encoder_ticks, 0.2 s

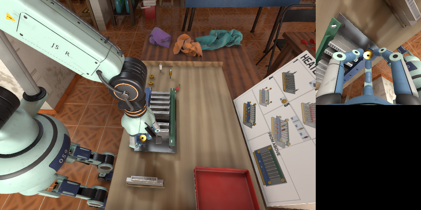R joints 0 11 114 0 45 169, 407 -4 94, 0 -1 -100, -98 -20 0, 27, tips 0 -21 146, 18 11 147, -19 11 147. Torso joints 217. Base. Camera 488 -250 566, -6 63 -77, 100 5 -3
2051,2174,3341,2043,2563,3967,27,0,-21,146,18,11,147,-19,11,147,217,0,0,2048

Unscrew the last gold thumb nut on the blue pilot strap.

2051,2175,3341,2043,2561,3950,18,0,-17,146,14,8,147,-15,9,147,217,0,0,2048
